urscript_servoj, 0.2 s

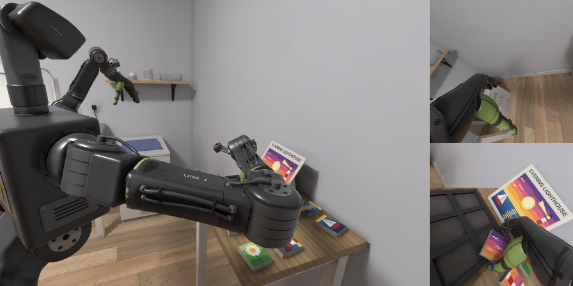R joints 72 68 -74 112 55 -68 52, 506 -316 47, -1 0 -100, 100 -7 -1, 79, tips 15 -1 125, 23 94 126, 6 94 126, -10 40 66, -21 39 60. L joints 81 52 -26 99 65 -115 26, 476 349 306, 0 0 -100, -100 0 0, 96, tips 15 12 123, 21 -106 124, 4 -106 125, -13 -107 122, -28 -104 102. Torso joints 295. Base. Camera -131 -610 447, 78 55 -30, 59 -81 3
servoj([1.2550, 1.1856, -1.2879, 1.9470, 0.9651, -1.1786, 0.9044]) # right
rq_move(44) # right
set_thumb([0.015, -0.001, 0.125]) # right
set_index([0.023, 0.094, 0.126]) # right
set_middle([0.006, 0.094, 0.126]) # right
set_ring([-0.010, 0.040, 0.066]) # right
set_little([-0.021, 0.039, 0.060]) # right
servoj([1.4061, 0.9126, -0.4609, 1.7293, 1.1370, -2.0126, 0.4518]) # left
rq_move(0) # left
set_thumb([0.015, 0.012, 0.123]) # left
set_index([0.021, -0.106, 0.124]) # left
set_middle([0.004, -0.106, 0.125]) # left
set_ring([-0.013, -0.107, 0.122]) # left
set_little([-0.028, -0.104, 0.102]) # left
set_torso([0.295])
set_base([0.000, 0.000, 0.0000])

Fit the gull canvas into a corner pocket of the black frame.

servoj([1.2336, 1.1842, -1.2951, 1.9457, 0.9430, -1.1598, 0.9168]) # right
set_thumb([0.015, 0.000, 0.125]) # right
set_index([0.023, 0.094, 0.125]) # right
set_base([0.000, 0.000, 0.0003])
